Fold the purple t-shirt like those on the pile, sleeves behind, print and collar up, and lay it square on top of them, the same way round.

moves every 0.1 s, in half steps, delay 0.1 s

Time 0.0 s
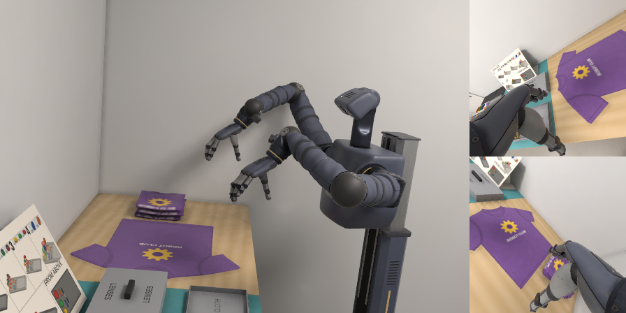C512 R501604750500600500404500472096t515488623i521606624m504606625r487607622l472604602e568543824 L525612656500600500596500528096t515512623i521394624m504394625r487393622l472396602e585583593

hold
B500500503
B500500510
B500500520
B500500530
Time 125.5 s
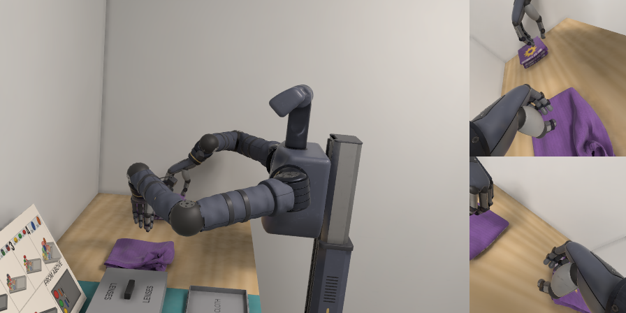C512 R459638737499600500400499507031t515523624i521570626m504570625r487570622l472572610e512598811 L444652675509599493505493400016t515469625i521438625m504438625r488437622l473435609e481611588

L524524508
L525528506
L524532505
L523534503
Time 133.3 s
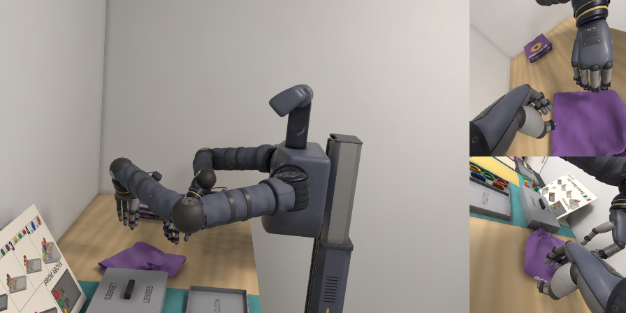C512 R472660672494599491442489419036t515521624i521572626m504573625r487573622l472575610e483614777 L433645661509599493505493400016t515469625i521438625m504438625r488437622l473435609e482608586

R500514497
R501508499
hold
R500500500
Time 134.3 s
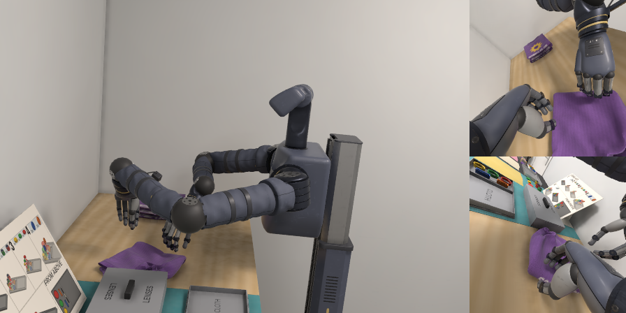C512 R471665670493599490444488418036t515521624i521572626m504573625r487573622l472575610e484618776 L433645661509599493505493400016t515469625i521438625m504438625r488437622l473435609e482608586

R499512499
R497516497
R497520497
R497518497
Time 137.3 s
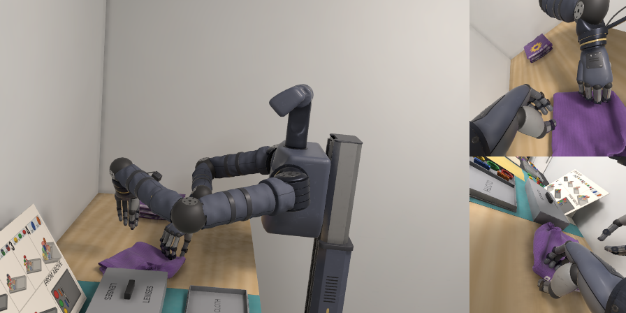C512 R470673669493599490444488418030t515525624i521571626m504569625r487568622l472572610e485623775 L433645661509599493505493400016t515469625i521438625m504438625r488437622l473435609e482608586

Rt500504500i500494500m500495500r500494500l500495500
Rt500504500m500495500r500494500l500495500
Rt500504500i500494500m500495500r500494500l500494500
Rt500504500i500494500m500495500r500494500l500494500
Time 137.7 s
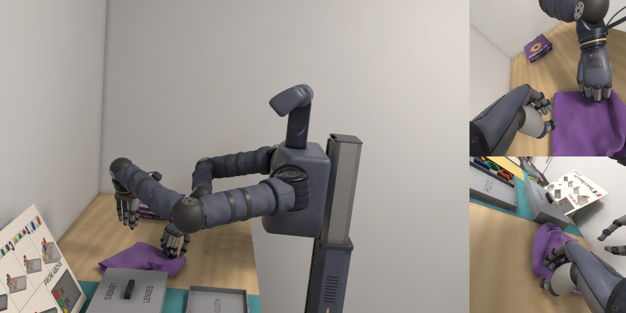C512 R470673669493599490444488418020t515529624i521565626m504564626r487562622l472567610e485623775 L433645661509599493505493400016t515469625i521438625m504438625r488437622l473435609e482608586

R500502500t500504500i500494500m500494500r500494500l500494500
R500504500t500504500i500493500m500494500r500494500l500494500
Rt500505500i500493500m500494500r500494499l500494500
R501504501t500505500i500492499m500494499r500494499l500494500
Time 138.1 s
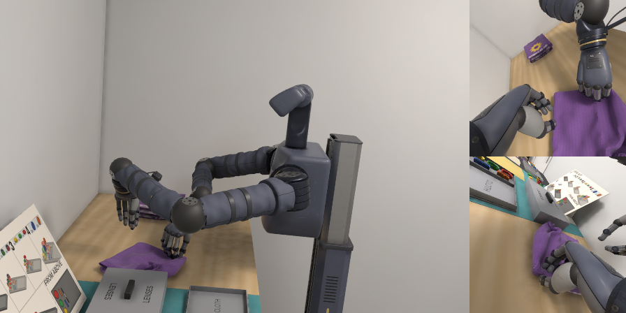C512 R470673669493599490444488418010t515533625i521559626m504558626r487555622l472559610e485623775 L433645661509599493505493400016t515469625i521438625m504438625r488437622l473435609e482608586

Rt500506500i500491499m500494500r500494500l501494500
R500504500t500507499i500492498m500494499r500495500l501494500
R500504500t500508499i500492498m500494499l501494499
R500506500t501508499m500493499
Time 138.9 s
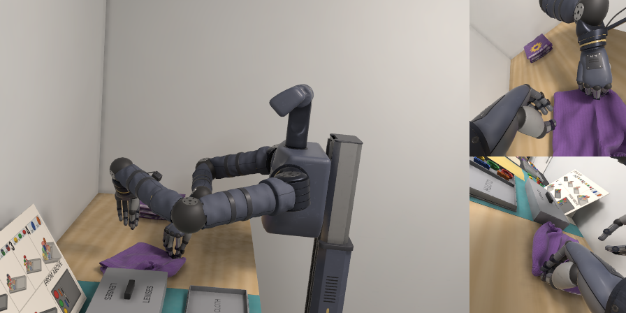C512 R470673669493599490444488418000t514538625i521551626m504551626r487547621l473549609e485623775 L433645661509599493505493400016t515469625i521438625m504438625r488437622l473435609e482608586

Rm501493497
hold
R500506500
hold
hold
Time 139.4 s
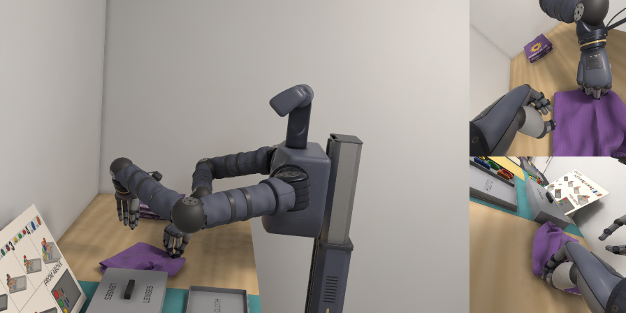C512 R470673669493599490444488418000t512539625i518551626m504551626r487547621l473549609e485623775 L433645661509599493505493400016t515469625i521438625m504438625r488437622l473435609e482608586

hold
hold
hold
hold
R500504500
hold
R500506500
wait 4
R499500501
R499500501501498499500
R498498504
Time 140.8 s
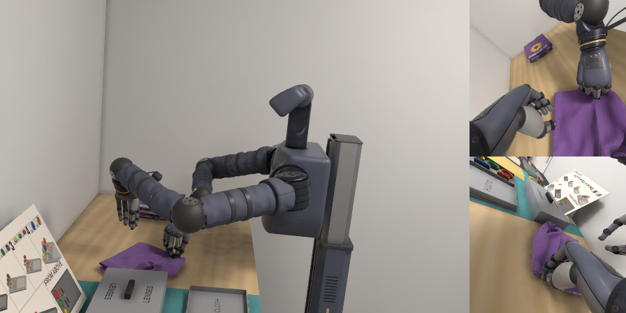C512 R470673669493599490444488418000t512539625i518551626m504551626r487547621l473549609e485623775 L433645661509599493505493400016t515469625i521438625m504438625r488437622l473435609e482608586

R497494508503498497500
R494492514503496497500
R494494517501494499500
R492498521501492499500
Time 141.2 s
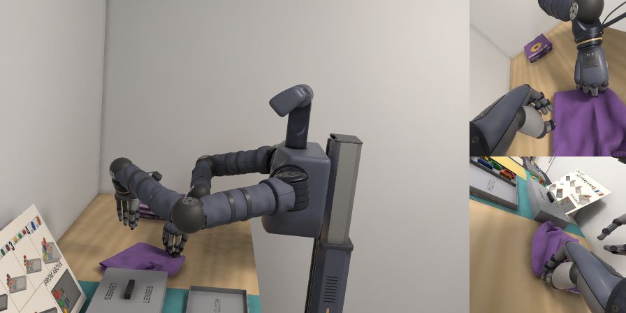C512 R470672671495600491447490416000t512539625i518551626m504551626r487547621l473549609e485621776 L433645661509599494505493400016t515469625i521438625m504438625r488437622l473435609e482608585

R491500522501492499500
R491500522501492499500
R492500524501490499500
R491500525501490499500
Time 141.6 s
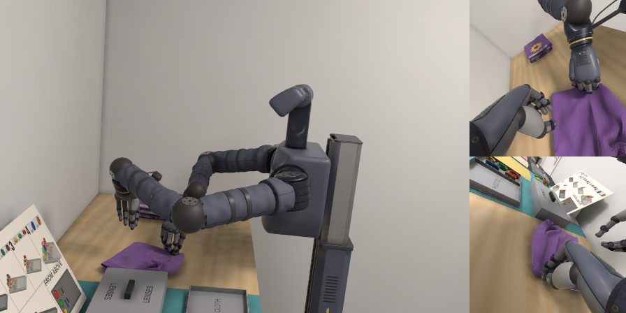C512 R468672676497600492452492413000t512539625i518551626m504551626r487547621l473549609e486617781 L433645661509599494505493400016t515469625i521438625m504438625r488437622l473435609e482608585

R488500525503490500500
R488500525500490500500
R487500527500488500500
R487500527501488499500
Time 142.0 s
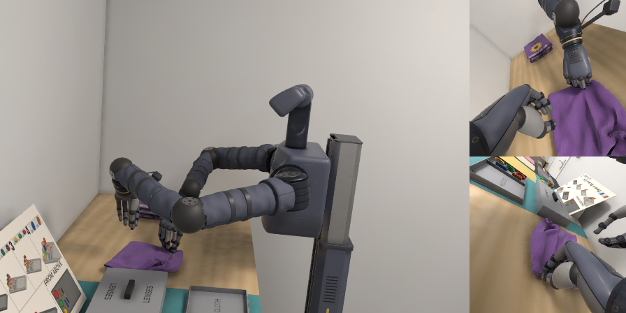C512 R466672682497600493459492409000t512539625i518551626m504551626r487547621l473549609e488613785 L433645661509599494505493400016t515469625i521438625m504438625r488437622l473435609e482608585

R485500528501488499500e505474514
R485500528500488500500e507474516
R484500529500488500500
R485500528500486500500
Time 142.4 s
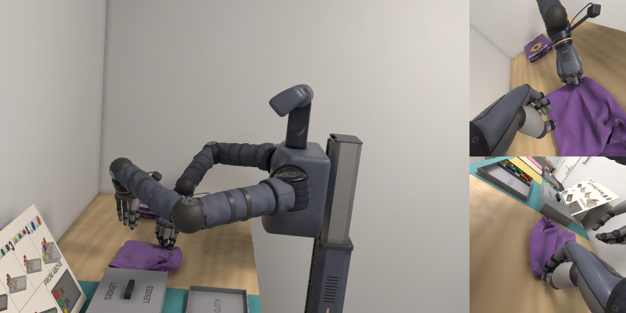C512 R462672688498600493467493406000t512539625i518551626m504551626r487547621l473549609e489608789 L433645661509599494505493400016t515469625i521438625m504438625r488437622l473435609e482608585

R487500527500488500500
R490502521500490500500
R491502517501492499500
R493500513501494499500
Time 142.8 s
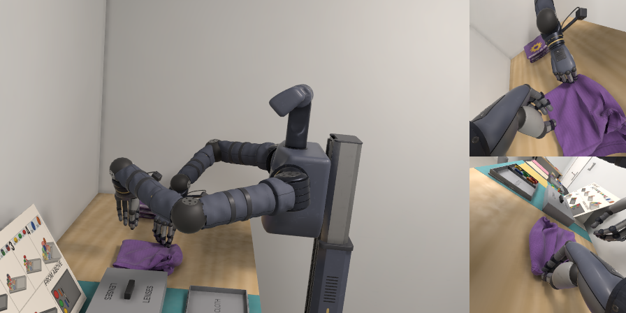C512 R460672693499600493475493403000t512539625i518551626m504551626r487547621l473549609e491606792 L433645661509599493505493400016t515469625i521438625m504438625r488437622l473435609e482608585

R496500507500496500500
R498500504
hold
hold
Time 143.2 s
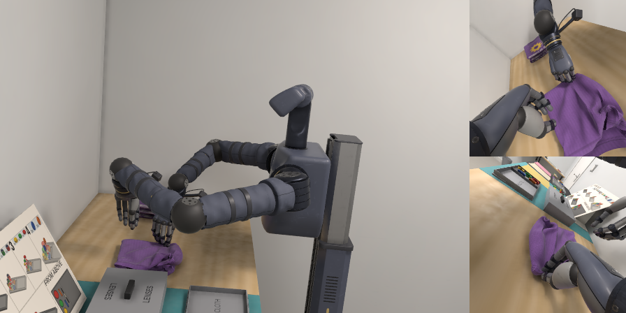C512 R459672694499600493478493403000t512539625i518552626m504551626r487547621l473549609e492606793 L433645661509599493505493400016t515469625i521438625m504438625r488437622l473435609e482608586

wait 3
L504500502
L507500502501500501500
L510502502
L516502502503500500500
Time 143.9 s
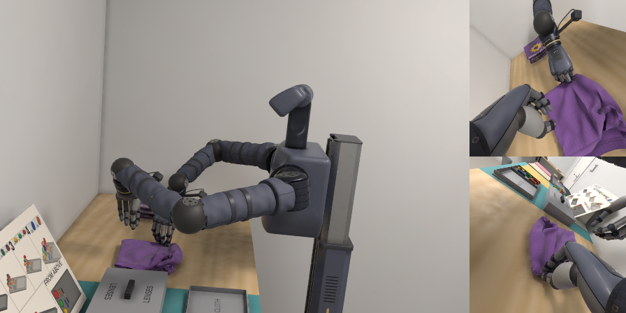C512 R459672694499600493478493403000t512539625i518552626m504551626r487547621l473549609e492606793 L435646662509599494506494400016t515469625i521438625m504438625r488437622l473435609e483609585

L523502503504502499500
L527504505506502500500
L528506506
L528508506503500500500
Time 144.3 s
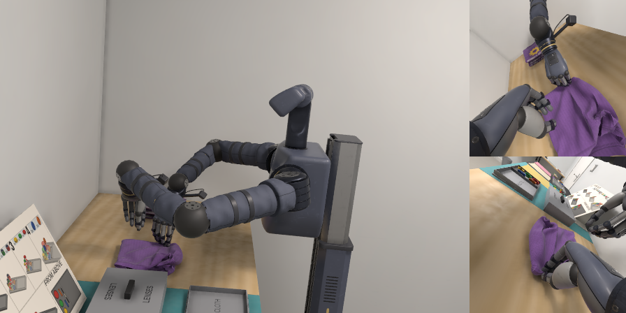C512 R459672694499600493478493403000t512539625i518552626m504551626r487547621l473549609e492606793 L439646663508600497505497400016t515469625i521438625m504438625r488437622l473435609e484610582

L528508506506500500500
L528508506
L528508503504502499500
L527510505504502499500
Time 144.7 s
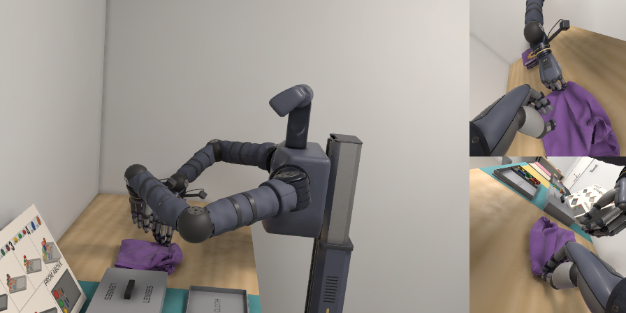C512 R459672694499600493478493403000t512539625i518552626m504551626r487547621l473549609e492606793 L445648664508600500504499400016t515469625i521438625m504438625r488437622l473435609e487612579

L527512505504500502500
L527512505504500502500
L527510505
L525510506503502500500
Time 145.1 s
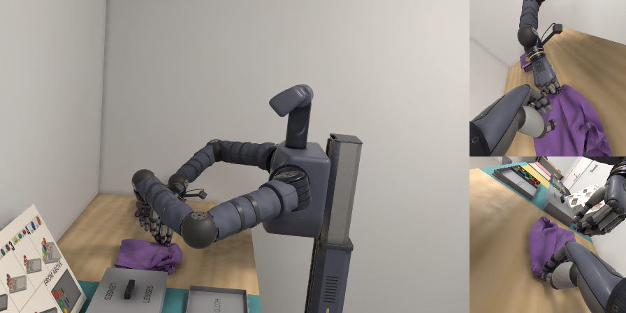C512 R459672694499600493478493403000t512539625i518552626m504551626r487547621l473549609e492606793 L452651665508600503504503400016t515469625i521438625m504438625r488437622l473435609e490615576

L524514505503502500500
L525516503e512504489
L528516503504500499500e513502488
L528518503504502499500
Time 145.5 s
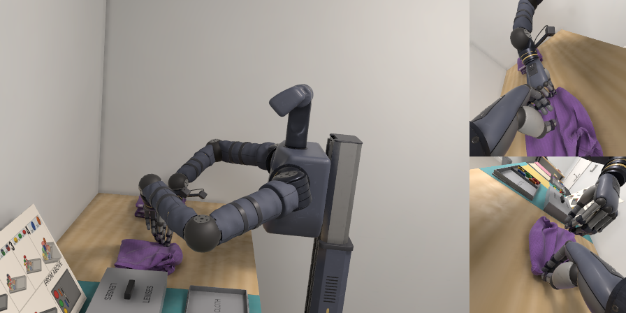C512 R459672694499600493478493403000t512539625i518552626m504551626r487547621l473549609e492606793 L457654666508600505503505400016t515469625i521438625m504438625r488437622l473435609e493616573

L527520505
L524520505
L520520503503500500500
L518522502
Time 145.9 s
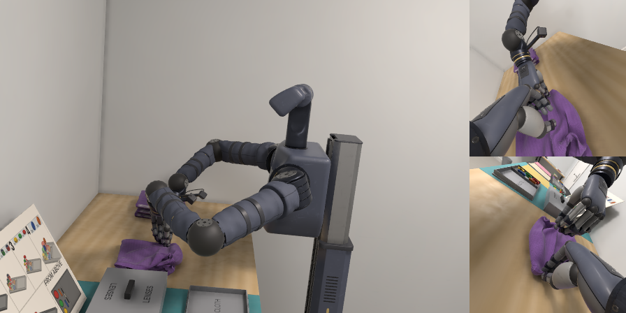C512 R459672694499600493478493403000t512539625i518552626m504551626r487547621l473549609e492606793 L462658667508599506502506400016t515469625i521438625m504438625r488437622l473435609e495617572

L511524500
L507528499
L504532499
L503532494
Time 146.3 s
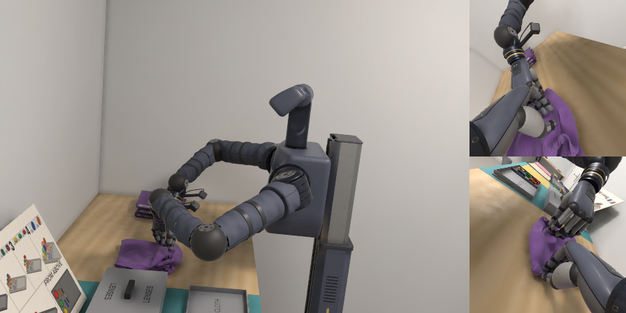C512 R459672694499600493478493403000t512539625i518552626m504551626r487547621l473549609e492606793 L464664667508599507502507400016t515469625i521438625m504438625r488437622l473435609e497621571

L503526492
L503520489
L502514484
L502508476
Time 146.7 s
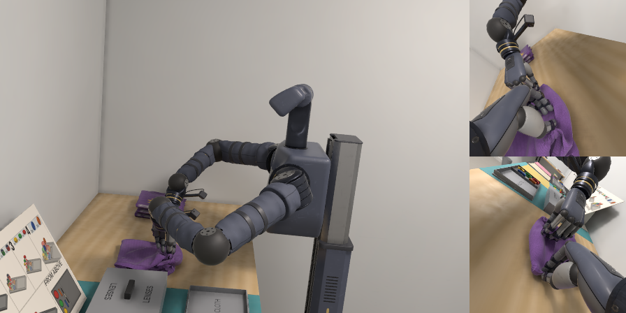C512 R459672694499600493478493403000t512539625i518552626m504551626r487547621l473549609e492606793 L465669665508599507502507400016t515469625i521438625m504438625r488437622l473435609e499622570

L502504470
L502502468
L502502468
L502502470
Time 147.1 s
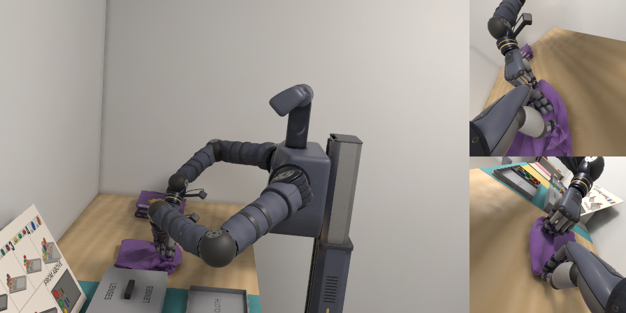C512 R459672694499600493478493403000t512539625i518552626m504551626r487547621l473549609e492606793 L465669659508599507502507400016t515469625i521438625m504438625r488437622l473435609e503622567

L502502470
L502500470
L501500472
L501500472
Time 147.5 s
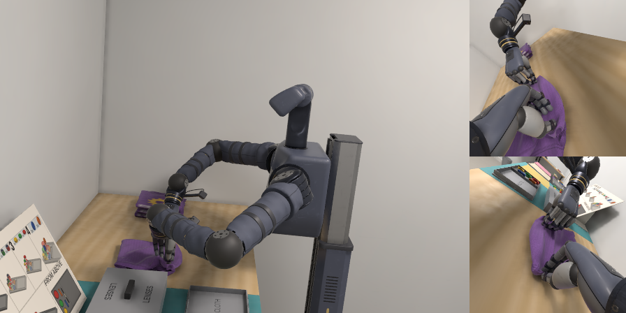C512 R459672694499600493478493403000t512539625i518552626m504551626r487547621l473549609e492606793 L465670652508599507502507400016t515469624i521438625m504438625r488437622l473435609e507620563

L502502476
L502502482
L500500489
L499498493
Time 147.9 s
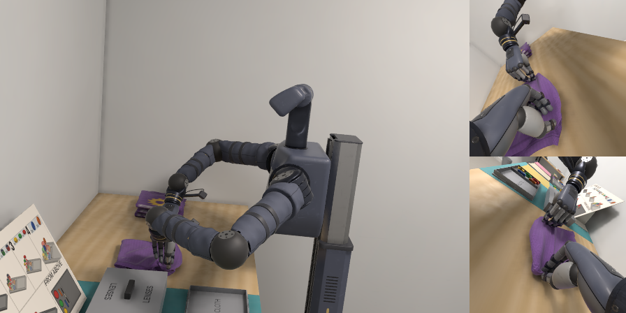C512 R459672694499600493478493403000t512539625i518552626m504551626r487547621l473549609e492606793 L466670647508599507502507400016t515469624i521438625m504438625r488437622l473435609e510619561

hold
hold
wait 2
L500500494
L500502483
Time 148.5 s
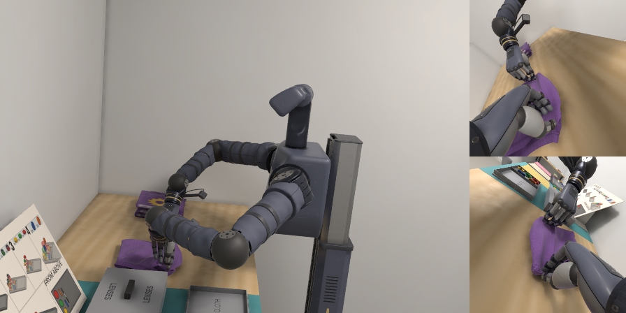C512 R459672694499600493478493403000t512539625i518552626m504551626r487547621l473549609e492606793 L465670647508599507502507400016t515469624i521438625m504438625r488437622l473435609e510619560

L501502472e516490488
L501500463500502500500e520486483
L498490463e517486486
R500500500 L495478469e512482489
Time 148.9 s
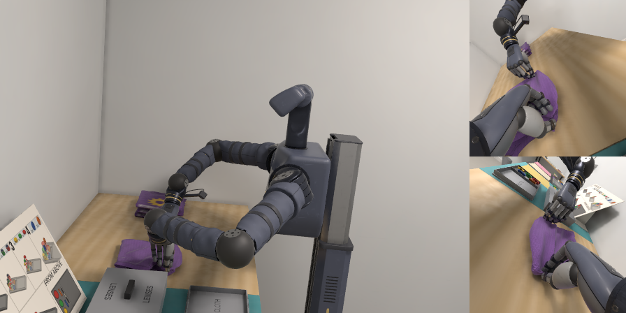C512 R459672694499600493478493403000t512539625i518552626m504551626r487547621l473549609e492606793 L465669640508599507501507400016t515469624i521438625m504438625r488437622l473435609e514617557

L489464483e503484494
L484454498
L480450514499500501500
L477452522496500504500
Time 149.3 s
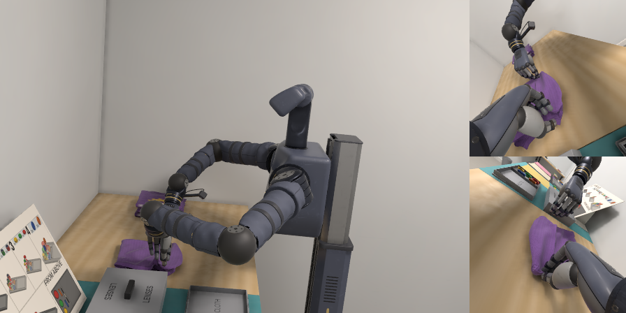C512 R459672694499600493478493403000t512539625i518552626m504551626r487547621l473549609e492606793 L462660638508599507501507400016t515469624i521438625m504438625r488437622l473435609e513614557

L471458528496500504500
L470466532496500504500
L470476532496500504500
L471484530
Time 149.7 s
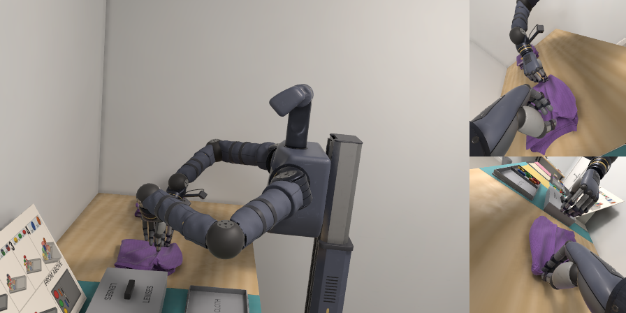C512 R459672694499600493478493403000t512539625i518552626m504551626r487547621l473549609e492606793 L456653645505600503501503400016t515469624i521438625m504438625r488437622l473435609e505613562

L470488532497498503500
L469488535496498501500
L468488536496500501500
L468490536497500503500
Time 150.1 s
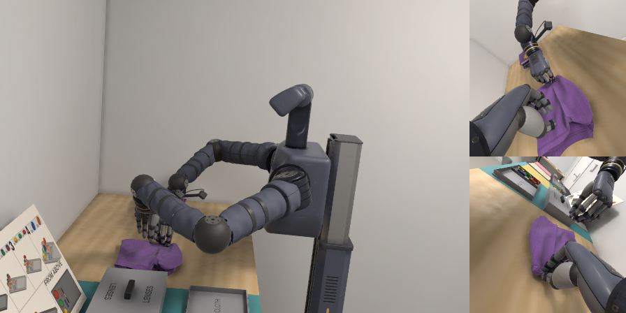C512 R459672694499600493478493403000t512539625i518552626m504551626r487547621l473549609e492606793 L450651651504600501502501400016t515469624i521438625m504438625r488437622l473435609e499613567

L467492537496498504500
L467494540e462488536
L465494542497498503500e464486537
L465494544497498503500e465492542
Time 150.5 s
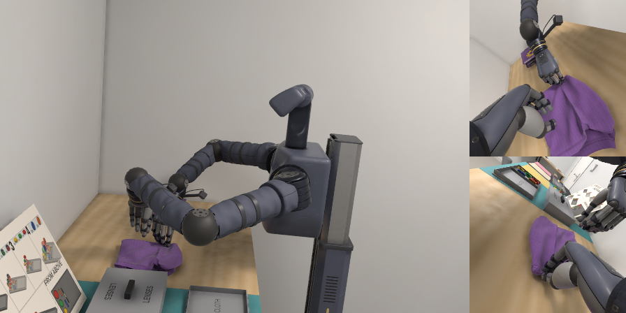C512 R459672694499600493478493403000t512539625i518552626m504551626r487547621l473549609e492606793 L443649659502600499502499400016t515469624i521438625m504438625r488437622l473435609e490612575

L464494546497498503500e464496549
L464496546497498503500
L465498542497498503500
L471498536497498503500
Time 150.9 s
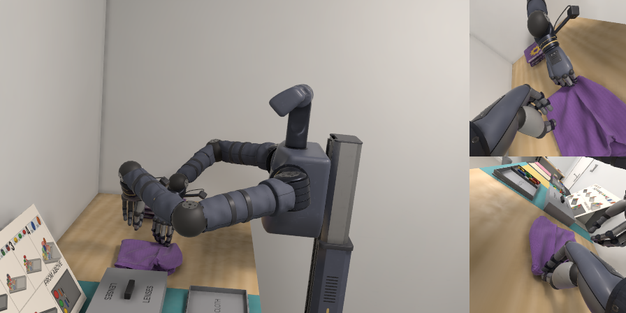C512 R459672694499600493478493403000t512539625i518552626m504551626r487547621l473549609e492606793 L434648670501600496504496400016t515469624i521438625m504438625r488437622l473435609e481610588

L480498525
L488500517
L496500507
L499500501500500500500
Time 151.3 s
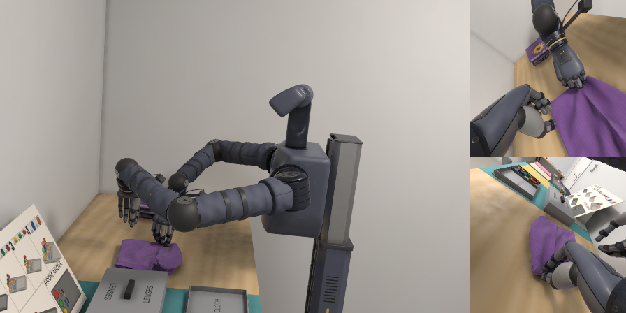C512 R459672694499600493478493403000t512539625i518551626m504551626r487547621l473549609e492606793 L431648674500600495505495400016t515469624i521438625m504438625r488437622l473435609e479610592

hold
hold
L500500508t500504500i500496500m500496500r500496500l500496500
L497502517497498500500t500510500i500490500m500490500r500491500l500490500
L492506530m500490500r500491500
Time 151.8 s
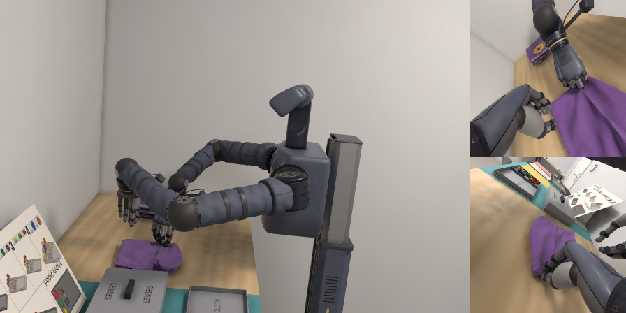C512 R459672694499600493478493403000t512539625i518551626m504551626r487547621l473549609e492606793 L431648675500600495505495400019t515470625i521436625m504436625r488435622l473433609e478610593

L488510539497498500500r500493500
L486518544496498501500
L489522544494498500500
L489524541496496498500
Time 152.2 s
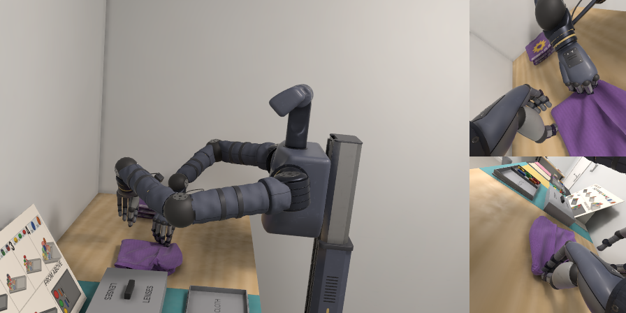C512 R459672694499600493478493403000t512539625i518551626m504551626r487547621l473549609e492606793 L428651683500600492506492401036t515478624i521428625m504427625r488427622l473425609e475610600

L491528537497496500500
L492532532
L494532525497498500500
L494536520496496501500e495508524
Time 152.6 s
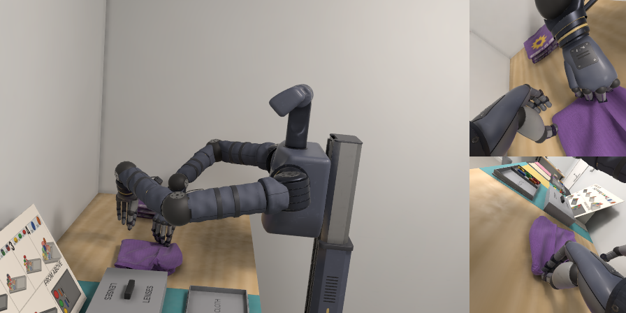C512 R459672694499600493478493403000t512539625i518551626m504551626r487547621l473549609e492606793 L426658691502599489509489401036t515479624i521428625m504427625r488427622l473425609e473613610

L497538517e497506517
L500528511e498506510
L500518506500500500500e500510508
Le500508506
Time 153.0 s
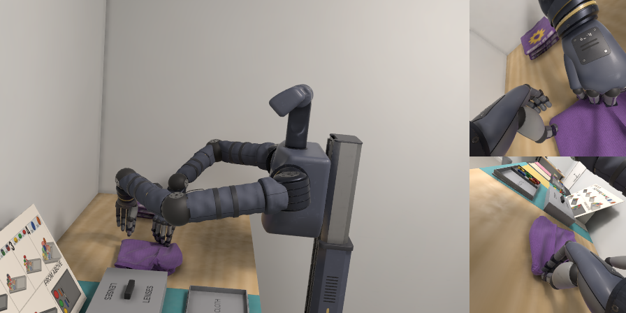C512 R459672694499600493478493403000t512539625i518551626m504551626r487547621l473549609e492606793 L426664694501599488510488401036t515479624i521428625m504427625r488427622l473425609e473614613

L500502500
hold
hold
L500504500
L499512499
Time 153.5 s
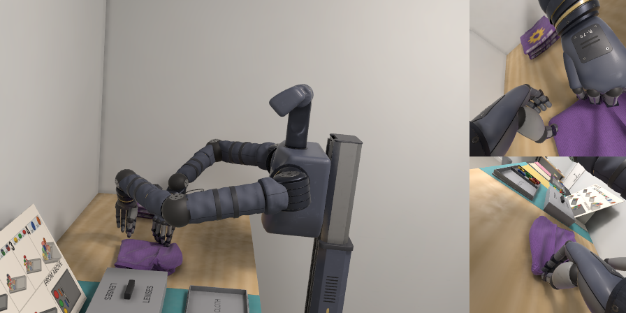C512 R459672694499600493478493403000t512539625i518551626m504551626r487547621l473549609e492606793 L425665694501599488510488401036t515479624i521428625m504427625r488427622l473425609e473615613

L500520497
L500520497
L500516497
L500512500
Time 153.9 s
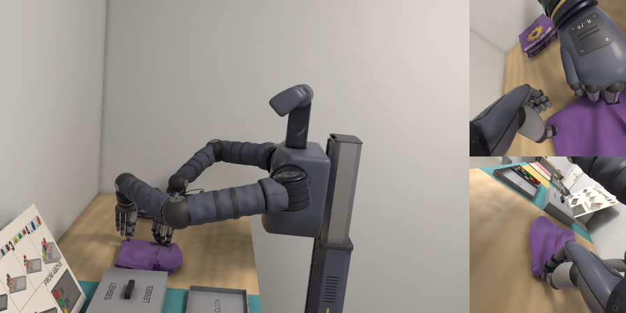C512 R459672694499600493478493403000t512539625i518551626m504551626r487547621l473549609e492606793 L425668693501599488510488401036t515479624i521428625m504427625r488427622l473425609e473617613

L500512500
L500514500
L499514499
L499510499
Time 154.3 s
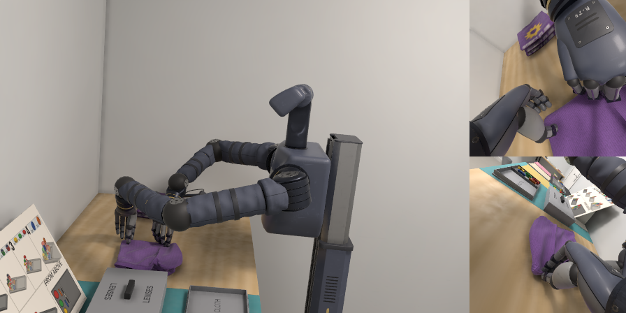C512 R459672694499600493478493403000t512539625i518551626m504551626r487547621l473549609e492606793 L425671693501599488510488401036t515479624i521428625m504427625r488427622l473425609e474618614

L501506499
hold
L500502500
L500502500
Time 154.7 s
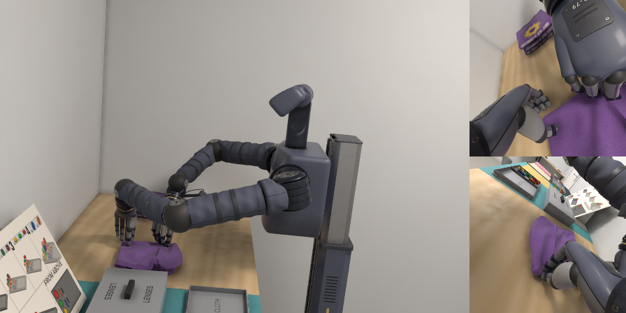C512 R459672694499600493478493403000t512539625i518551626m504551626r487547621l473549609e492606793 L425673693501599488510488401036t515479624i521428625m504427625r488427622l473425609e474619613

L500504500
hold
Lt500501500
L500502500
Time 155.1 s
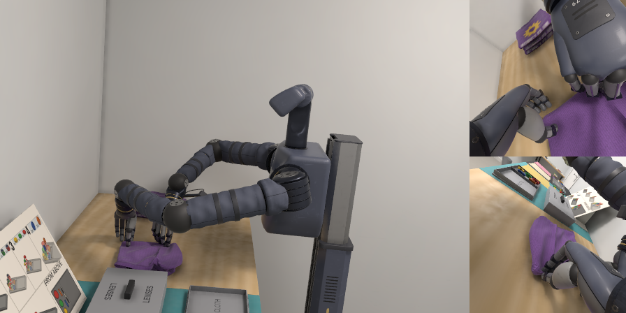C512 R459672694499600493478493403000t512539625i518551626m504551626r487547621l473549609e492606793 L425673693501599488510488401036t515478624i521428625m504427625r488427622l473425609e474619614

L500504500
hold
L501502499t501501500
L500504497
